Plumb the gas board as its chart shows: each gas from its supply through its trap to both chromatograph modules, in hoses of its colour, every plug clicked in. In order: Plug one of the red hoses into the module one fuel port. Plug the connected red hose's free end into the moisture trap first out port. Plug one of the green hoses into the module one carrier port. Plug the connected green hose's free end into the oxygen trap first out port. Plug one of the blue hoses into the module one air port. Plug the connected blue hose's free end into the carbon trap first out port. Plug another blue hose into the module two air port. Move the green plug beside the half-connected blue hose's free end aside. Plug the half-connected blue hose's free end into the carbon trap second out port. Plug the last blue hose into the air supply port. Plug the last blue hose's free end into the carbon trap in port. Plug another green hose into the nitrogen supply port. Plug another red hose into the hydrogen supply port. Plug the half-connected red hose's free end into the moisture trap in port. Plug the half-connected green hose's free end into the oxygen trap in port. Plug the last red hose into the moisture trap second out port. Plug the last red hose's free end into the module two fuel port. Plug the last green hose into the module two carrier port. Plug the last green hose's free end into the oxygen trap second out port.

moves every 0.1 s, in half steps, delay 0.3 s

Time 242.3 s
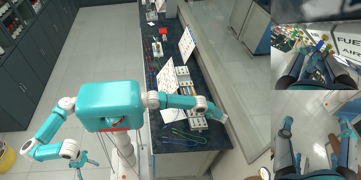C548 R411736330499600501600501503126t500427623i572500623m500572623r428500623e348713344 L619824470465561571528579446000t500483596i508500624m500516570r493500624e586741428

L500510500
L500512500i499500499r501500499
L501514498i498500498
L499516497i496500497r502500498
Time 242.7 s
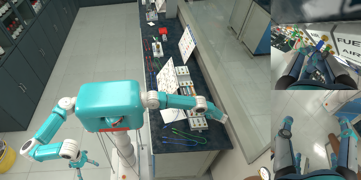C548 R411736330499600501600501503126t500427623i572500623m500572623r428500623e348713344 L619825470465561571528579446000t500483597i508500624m500516570r493500624e585742428

L498518499i495500496
L498520499i493500496r504500497
L498522499i492500497r506500498
hold
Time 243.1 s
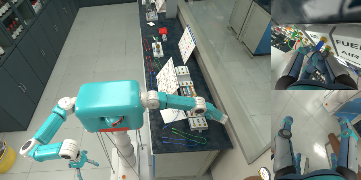C548 R411736330499600501600501503126t500427623i572500623m500572623r428500623e348713344 L619826470465561572528580446000t500483596i508500623m500516570r492500623e585745428

hold
hold
L495522502
L494522504
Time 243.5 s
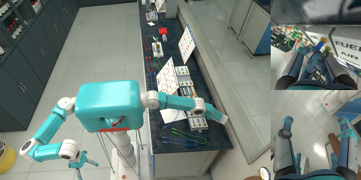C548 R411736330500600501600500503126t500427623i572500623m500572623r428500623e348713344 L619826470465560572528580447000t500483596i508500623m500516570r491500623e584746428

L492522503
L495516502
L495516502
hold
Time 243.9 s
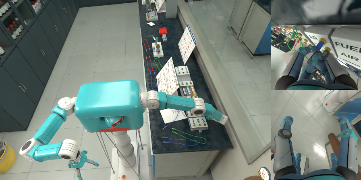C548 R411736330499600501600501503126t500427623i572500623m500572623r428500623e348713344 L619827470465560572528580446000t500483597i507500623m500517569r491500623e584746428

hold
L495508502
L495500502
L495496502e504488491
L497492503i498500500r503500500
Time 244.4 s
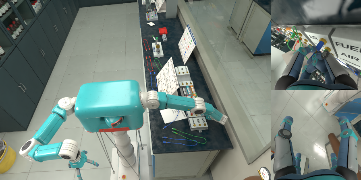C548 R411736330499600501600501503126t500427623i572500623m500572623r428500623e348713344 L619827470466561572528579446000t500483596i508500623m500516570r492500623e585745428

Li497500499r504500499
Li496500498r505500498
Li493500497r506500497
Li491500495r507500496
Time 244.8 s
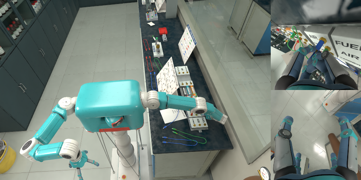C548 R412736330499600501600501503126t500427623i572500623m500572623r428500623e348713344 L619826470465561571528579445000t500483596i509500624m500516570r492500624e585743427

Li505500498r495500499
Li510500500r490500500
Li510500500r490500500
Li512500501r488500501
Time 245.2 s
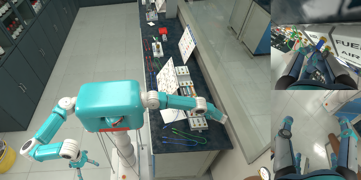C548 R412736330499600501600501503126t500427623i572500623m500572623r428500623e348713344 L618826470465561571528579445000t500483597i508500624m500517569r492500624e585743427

Li506500500r494500500
Li502500500r497500500
hold
hold
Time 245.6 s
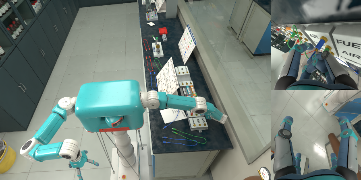C548 R411736330499600501600501503126t500427623i572500623m500572623r428500623e348713344 L618826470465561571527579445000t500483596i520500624m500516570r481500624e585743427

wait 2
L507482483
L516464468
L522452457497502497500
L518452458492504494500
L504454465483510489500
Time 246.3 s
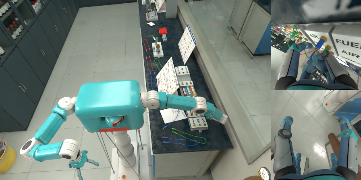C548 R411736330499600501600501503126t500427623i572500623m500572623r428500623e348713344 L620822467465561571528579445000t500483597i520500623m500517569r480500623e586740425

L485462474477514484500
L467464480475518483500
L454468481474522485500
L442470482475528487500
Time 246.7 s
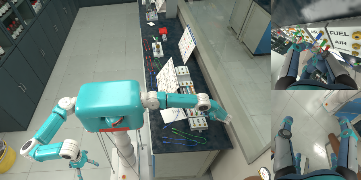C548 R412736330499600501600501503126t500427623i572500623m500572623r428500623e348713344 L622814459474569567529572437000t500483596i520500623m500516570r480500623e587720425

L433470485476532490500
L425474483474538495500
L421482486471544501500
L421496491471550507500
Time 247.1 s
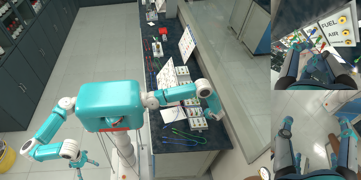C548 R411736330499600501600501503126t500427623i572500623m500572623r428500623e348713344 L612808454495583555522555420000t500483596i520500623m500517569r480500623e582697434

L422508495470552515500
L427518498468552524500
L435524501469548526500
L454520502478534521500
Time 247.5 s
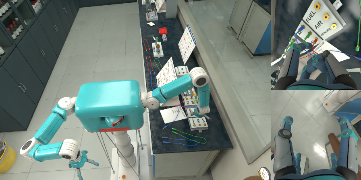C548 R411736330499600501600501503126t500427623i572500623m500572623r428500623e348713344 L596806451509593535490536407000t500483597i520500623m500517569r480500623e576685439

L471512501486518513500
L481508503489512511500
L488508503491512507500e512514471
L486508503490514509500e512516466
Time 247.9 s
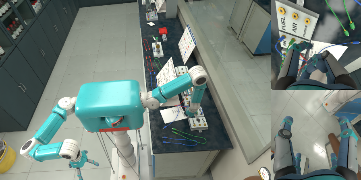C548 R411736330499600501600501503126t500427623i572500623m500572623r428500623e348713344 L583811450500599516458514411000t500483596i520500623m500516570r480500623e577686438

L469514502481522520500e516526478
L451518503470528531500e518538493
L439520507464532535500
L435518505461532536500
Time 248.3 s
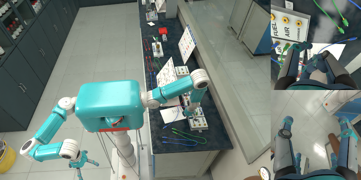C548 R411736330499600501600501503126t500427623i572500623m500572623r428500623e348713344 L579813450494600507447503415000t500483597i520500623m500517569r480500623e579690432

L433518504458528537500
L429520505456526538500
L429528503455522535500
L432538502456516532500
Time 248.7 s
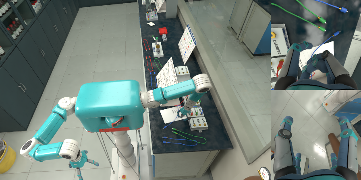C548 R411736330499600501600501503126t500427623i572500623m500572623r428500623e348713344 L565818450467593485433465434000t500483596i520500623m500517569r480500623e584702434

L442548497472510521500
L457556495488504508500
L471552492
L481544494
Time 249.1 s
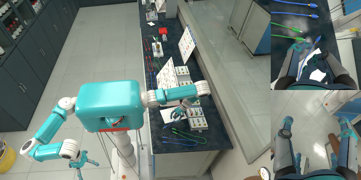C548 R411736330499600501600501503126t500427623i572500623m500572623r428500623e348713344 L549825451441573465439432460000t500483596i520500623m500517569r480500623e587722440

L493526497500500500500
L498508499
hold
hold
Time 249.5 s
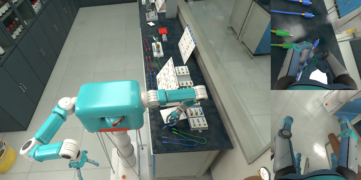C548 R411736330499600501600501503126t500427623i572500623m500572623r428500623e348713344 L543836449440571463440429463000t500483597i520500623m500517569r480500623e586732442

L494500500
L487506499
L487512499
L490514498
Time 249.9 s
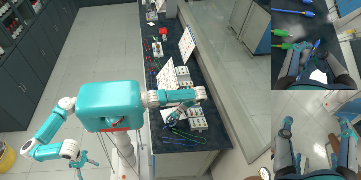C548 R411736330499600501600501503126t500427623i572500623m500572623r428500623e348713344 L543836449440571463440429463000t500483596i520500623m500517569r480500623e586732442

L494518500500502500500
L496520500
L498518499
L500514500
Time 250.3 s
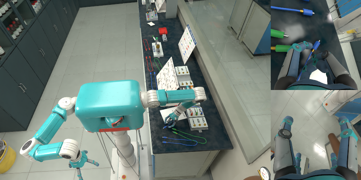C548 R411736330499600501600501503126t500427623i572500623m500572623r428500623e348713344 L541840449439571464440429463000t500483597i520500623m500517569r480500624e586736442

hold
hold
hold
L502498501r500500499
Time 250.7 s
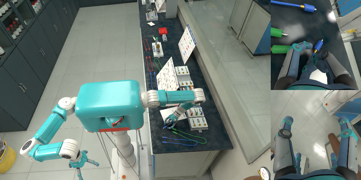C548 R411736330499600501600501503126t500427623i572500623m500572623r428500623e348713344 L540843448439571464440429464000t500483596i520500623m500517569r480500623e585739443

hold
hold
Li501500500
Lr500500501
Lr509500501
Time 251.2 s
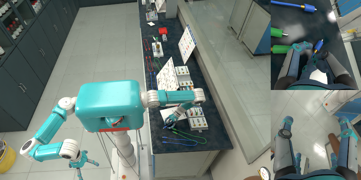C548 R411736330499600501600501503126t500427623i572500623m500572623r428500623e348713344 L541843448439571464439429463000t500483597i520500623m500517569r480500622e585738443

Li490500500r510500500
Lr510500500
L500498500i491500500r510500499
L499498502r509500499
Lr504500499
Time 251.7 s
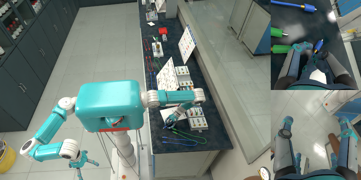C548 R411736330499600501600501503126t500427623i572500623m500572623r428500623e348713344 L541843448439571464439429463000t500483596i515500624m500517569r488500623e585738443

hold
hold
Lr501500499
Lr502500498
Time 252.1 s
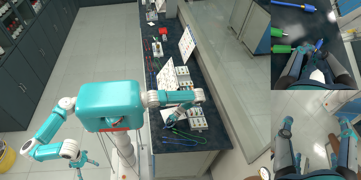C548 R411736330499600501600501503126t500427623i572500623m500572623r428500623e348713344 L541843449439571464439429463000t500483596i511500624m500517569r493500623e585738443

hold
hold
Lr502500500
Li494500500r491500500
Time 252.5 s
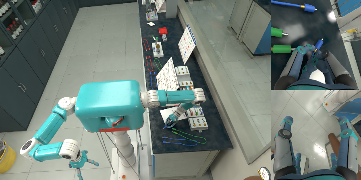C548 R411736330499600501600501503126t500427623i572500623m500572623r428500623e348713344 L541843449439571464439429463000t500483597i511500624m500517569r494500622e585738443

Lr490500500
Li495500499r490500500
Li499500499r495500500
Li504500498r501500500
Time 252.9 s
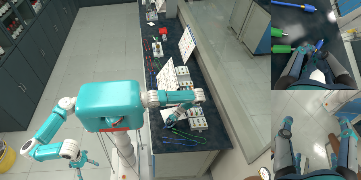C548 R411736330499600501600501503126t500427623i572500623m500572623r428500623e348713344 L541843448439571464439429463000t500483596i508500624m500517569r487500622e585738443

Li505500500
Li505500500
Li504500501r501500501
hold
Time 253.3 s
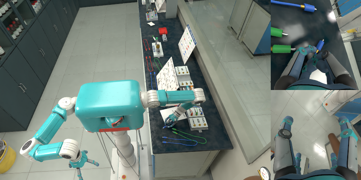C548 R411736330499600501600501503126t500427623i572500623m500572623r428500623e348713344 L541843449439571464439429463000t500483597i509500623m500517569r485500622e585738443

Li502500500
hold
hold
hold
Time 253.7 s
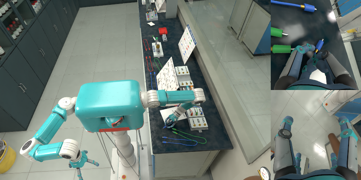C548 R411736330499600501600501503126t500427623i572500623m500572623r428500623e348713344 L541843449439571464439429463000t500483596i512500623m500517569r486500623e585738443

L498498499
hold
hold
hold
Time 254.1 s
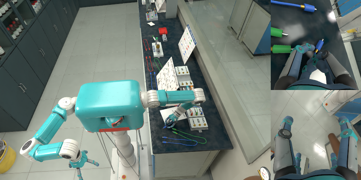C548 R411736330499600501600501503126t500427623i572500623m500572623r428500623e348713344 L540843448439571464439429463000t500483596i513500623m500517569r486500623e585738443

Li494500500r507500500
hold
Li494500500
Lr504500499
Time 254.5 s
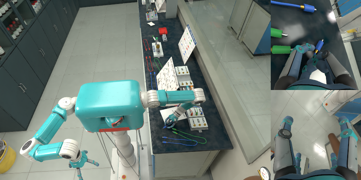C548 R411736330499600501600501503126t500427623i572500623m500572623r428500623e348713344 L540843448439571464439429463000t500483597i512500623m500517569r487500624e585738443

Li495500499r505500498
Li493500498r507500497
Li492500496r509500496
Li491500495r510500495
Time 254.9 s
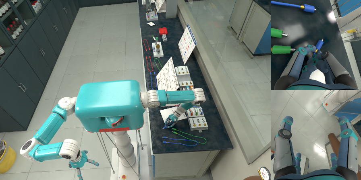C548 R411736330499600501600501503126t500427623i572500623m500572623r428500623e348713344 L540843448439571464439429463000t500483596i509500624m500517569r491500624e585738443

Li490500494r512500494
Li490500493r512500493
hold
hold
